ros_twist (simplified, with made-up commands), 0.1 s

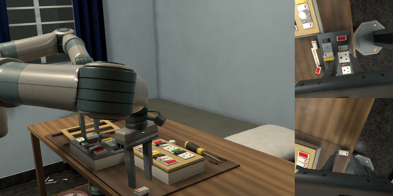R 411 -398 74, 0 0 -100, -98 -20 0, 55. L 434 -9 116, 0 0 -100, -100 2 0, 44. Base. Camera -80 -1215 544, 53 81 -23, 83 -56 -6

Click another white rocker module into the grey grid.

right_twist: {linear: {x: -0.003, y: -0.002, z: -0.070}, angular: {x: 0.00, y: 0.00, z: 0.00}}
right_gripper: {position: 0.055}
left_twist: {linear: {x: 0.006, y: 0.001, z: -0.078}, angular: {x: 0.00, y: 0.00, z: 0.00}}
left_gripper: {position: 0.035}
cmd_vel: {linear: {x: 0.000, y: 0.000}, angular: {z: 0.00}}
